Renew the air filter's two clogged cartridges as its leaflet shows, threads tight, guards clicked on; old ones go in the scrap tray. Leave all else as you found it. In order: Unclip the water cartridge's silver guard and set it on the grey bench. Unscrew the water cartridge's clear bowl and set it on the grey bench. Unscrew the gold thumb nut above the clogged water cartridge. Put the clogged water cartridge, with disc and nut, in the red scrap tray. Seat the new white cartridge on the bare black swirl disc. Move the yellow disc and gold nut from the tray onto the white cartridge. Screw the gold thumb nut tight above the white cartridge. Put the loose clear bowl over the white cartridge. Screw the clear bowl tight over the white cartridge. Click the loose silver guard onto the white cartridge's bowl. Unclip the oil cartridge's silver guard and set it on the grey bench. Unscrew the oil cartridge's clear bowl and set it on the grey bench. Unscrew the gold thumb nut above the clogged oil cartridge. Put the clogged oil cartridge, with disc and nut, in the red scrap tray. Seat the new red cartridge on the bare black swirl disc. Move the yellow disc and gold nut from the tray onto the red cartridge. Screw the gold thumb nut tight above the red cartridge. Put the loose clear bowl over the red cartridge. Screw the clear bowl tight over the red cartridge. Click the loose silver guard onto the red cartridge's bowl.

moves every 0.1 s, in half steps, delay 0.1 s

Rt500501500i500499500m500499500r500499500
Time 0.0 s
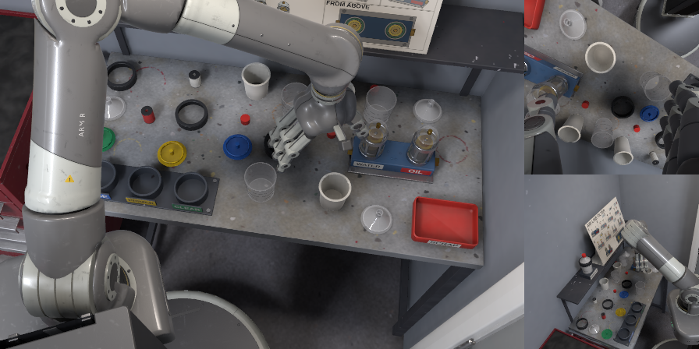C565 R529749385500600500404500472152t500408676i530590678m500590678r470590678e442635372

R500482500t500509500i500491500m500491500r500491500
R500454500500498500500t500512500i500488500m500488500r500488500
R499426496t500511499i500489499m500489499r500489499
R500406492500498500500t500508499i500490499m500490499r500490499
R498398489t500507500i500496500m500496500r500496500
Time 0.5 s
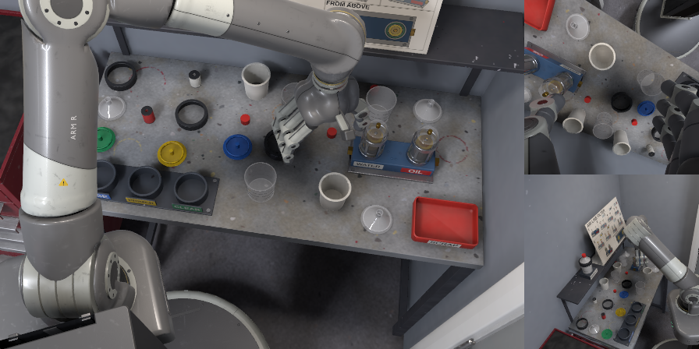C565 R529737385500600500404500471133t500420676i530577678m500577678r470577678e440631369

R497396485500498502500t500506500i500495500m500495500r500495500
R496396479500496502500t500504502i500495501m500495501r500495501
R497398473t500499499i500497500m500497500r500497500
R494400464498498502500t500501499e491462441
R494404456t500508500i500496500m500496500r500496500
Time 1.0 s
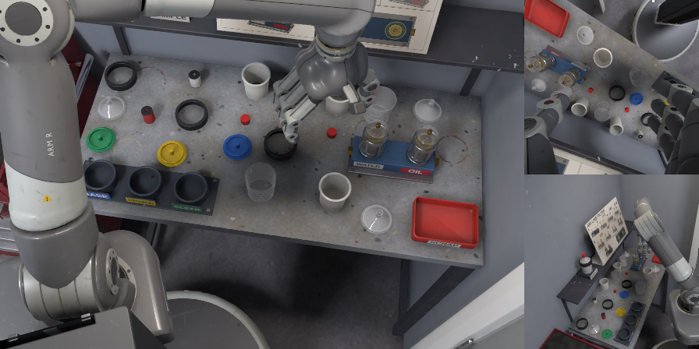C565 R528708379500600501405501469121t500425677i530570678m500570678r470570678e435620356

R492414444500498502500t500520502i500490501m500490501r500490501
R489428431500496502500t500500499i500501500m500501500r500501500
R488458435t500495499
R491492449498498502500
R495508471
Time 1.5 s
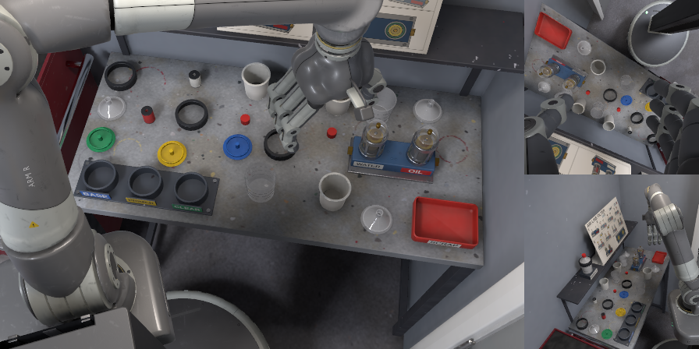C565 R526690363500600501406501466115t500430676i530569679m500569679r470569679e432610337

hold
hold
hold
hold
B501500496
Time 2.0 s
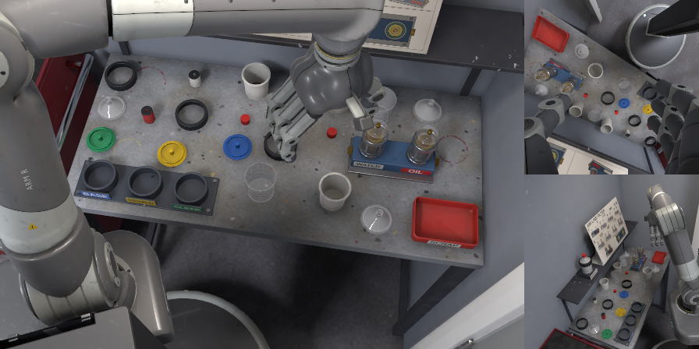C565 R526691361500600500406500466119t500428676i530570678m500570678r470570678e431610335

R500500498 B504500485
B508500471
B511500457
B514499446
R500500498 B517499437
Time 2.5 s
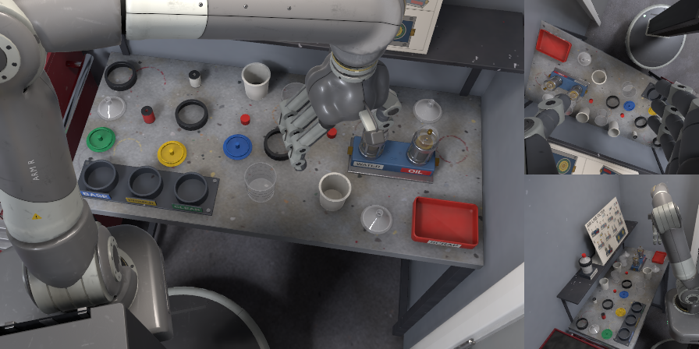C565 R532691355500600500403500476119t500428676i530570678m500570678r470570678e434610338

B518499432
B519499429
R502500498 B519499429
B518499432
R500500500 B516499439
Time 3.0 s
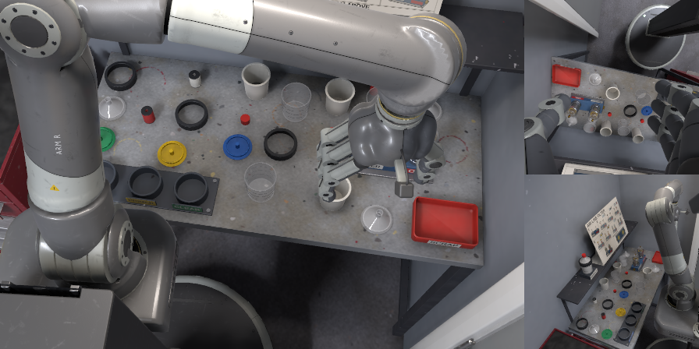C565 R545691337500600500400500502119t500428676i530570678m500570678r470570678e446610346

B514499449
B511499461
R500500502 B507500474
B503500488
R498500502
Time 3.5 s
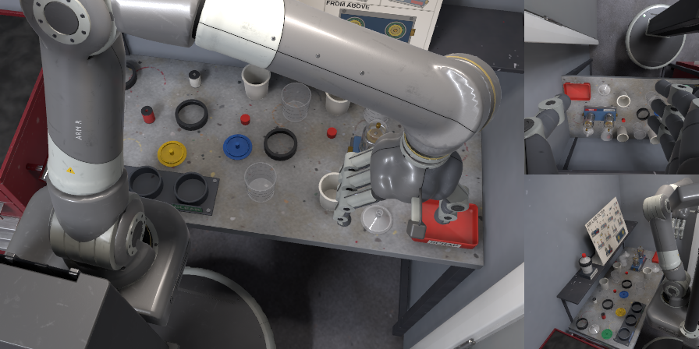C565 R550692325500600500402500518119t500428676i530570678m500570678r470570678e455610350

hold
hold
hold
hold
hold
R503516525500496500500t500509500i500494500m500494500r500494500
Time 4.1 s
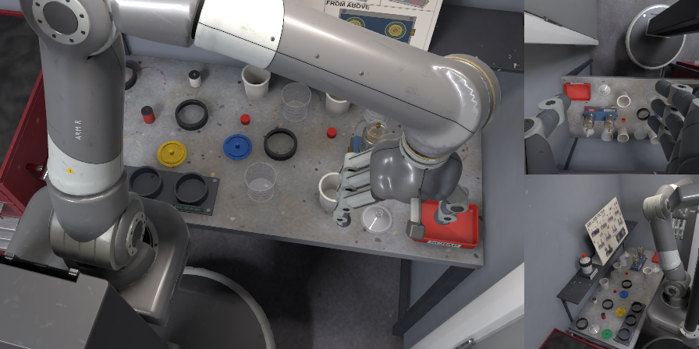C565 R550692325500600500402500518119t500428676i530570678m500570678r470570678e455610350

R509532551500492500500t500514500i500489500m500489500r500489500
R513546574500492500500i500489500m500489500r500489500
R515554584500492500500i500489500m500489500r500489500
R514558588500492500500i500488500m500488500r500488500
R514560588500492498500t500503500i500489500m500489500r500489500e510522545
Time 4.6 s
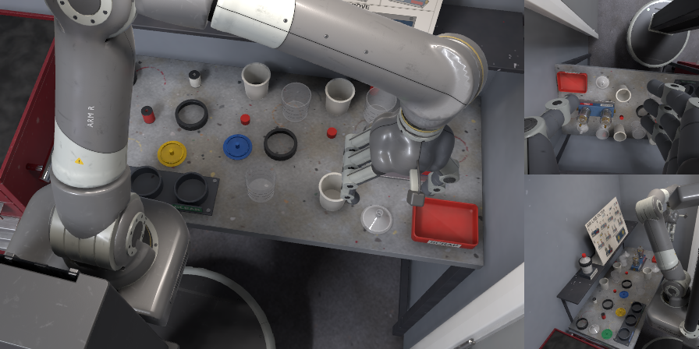C565 R552703342499600500401499511093t500440676i530557678m500557678r470557678e457613359

R514560588500492498500t500506500i500495500m500495500r500495500
R514560588502492498500t500508500i500497500m500497500r500497500
R514560590502492498500t500501500i500498500m500498500r500498500
R514560588500492498500t500510499i500492499m500492499r500492499
R514560588500492498500t500501500i500499500m500499500r500499500
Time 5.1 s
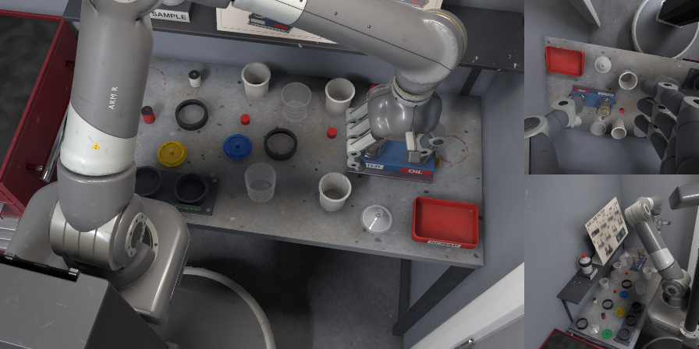C565 R556720367499600499400499503079t500446676i530548678m500548678r470548678e462622373

R514562588502490498500t500513498i500494499m500494499r500494499
R514562586502490498500t500501500i500503500m500503500r500503500
R514564586502492498500
R514564586502492498500
R513564580502492498500
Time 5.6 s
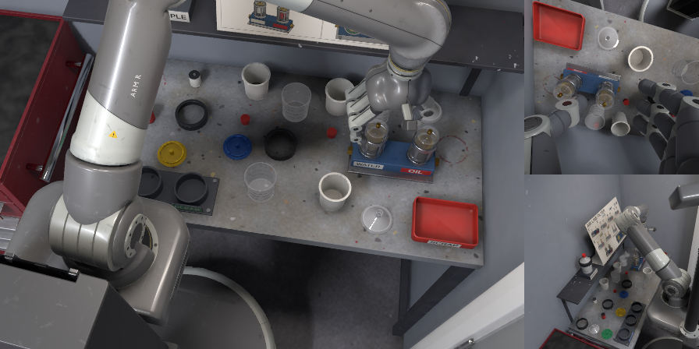C565 R560737390499600500400499495071t500452676i530546678m500546678r470546678e467634386

R511558561500492498500
R507546540500492498500
R502524521502494498500
hold
hold
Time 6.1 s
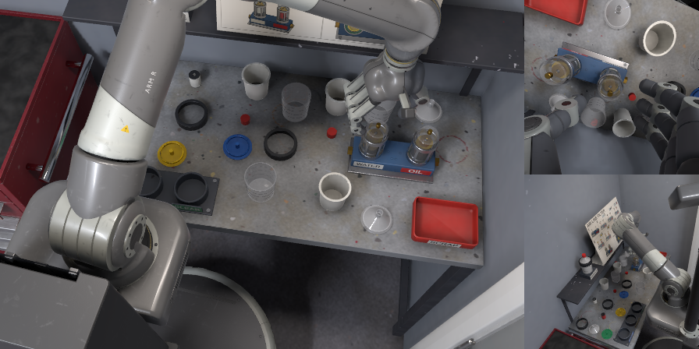C565 R562749403500600500401499489073t500451676i530547678m500547678r470547678e471644394

R500500500
hold
R502516500500496500500t500502500i500499500m500499500r500499500e507502497
R504544501500492498500t500507499i500497500m500497500r500497500
R506568501500488498500t500503500i500499500m500499500r500499500
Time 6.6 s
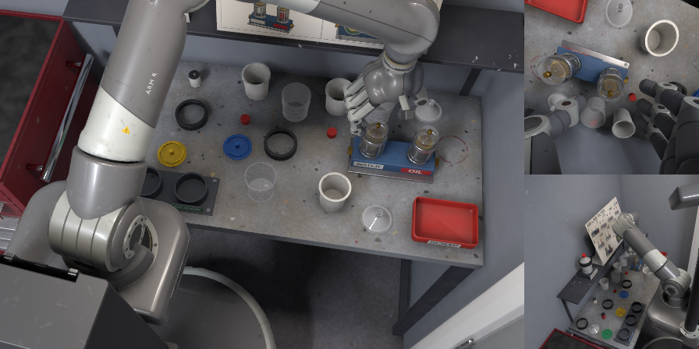C565 R562752403500600500401500487072t500451676i530547678m500547678r470547678e471644393

R502580502500486500500t500499500
R500572500500486500500t500498500
R500552498500486498500t500498500
R502528500502488498500t500509500i500492500m500492500r500492500
R504510501t500512500i500488500m500488500r500488500
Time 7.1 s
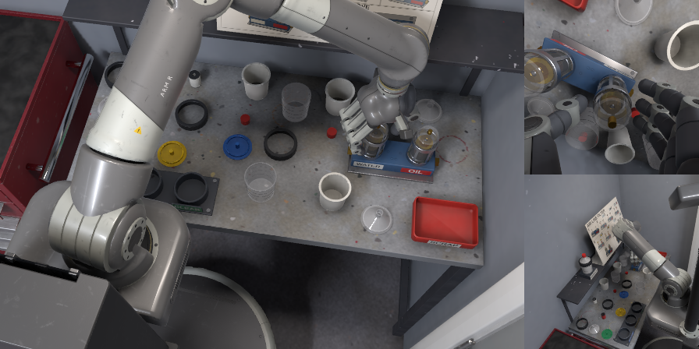C565 R563770403500600500403500474069t500453676i530546678m500546678r470546678e476652396

R504502501t500512500i500488500m500488500r500488500
Rt500512500i500488500m500498500r500488500
Rt500501500i500501500m500499500r500501500
Rt500510497i500498499m500492498r500498499
Rt500521493i500493498m500484497r500493498
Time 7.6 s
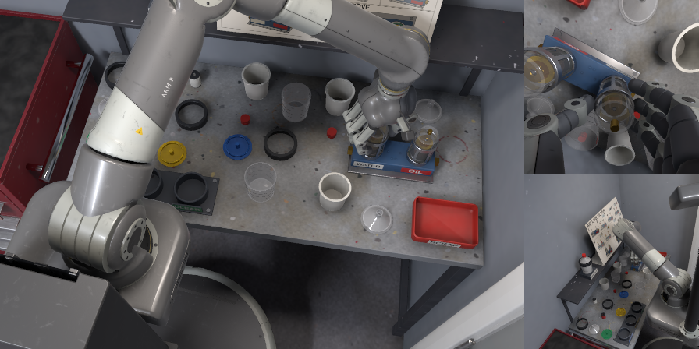C565 R563770403500600501404500473054t500464676i530533678m500541678r470533678e477653396

Rt500529489i500486496m500479495r500486496
hold
R498492500t500530489i500490497m500474494r500489497
R498480500i500492498r500490498
R498464500m500473494
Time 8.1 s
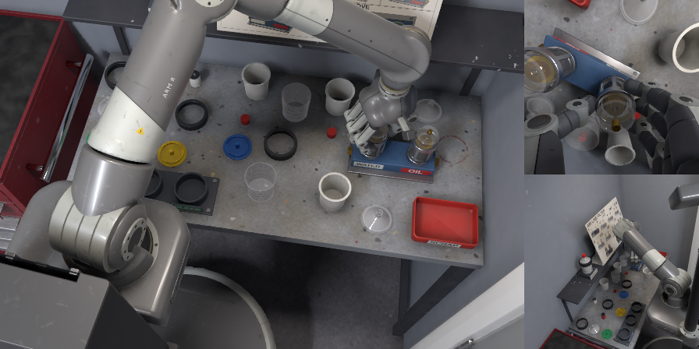C565 R564769403500600501404500473050t500468675i530525676m500541678r470526676e478653396

R498450500500498500500
R498436500
R498428500500496500500
R498426500
R500426500498496500500
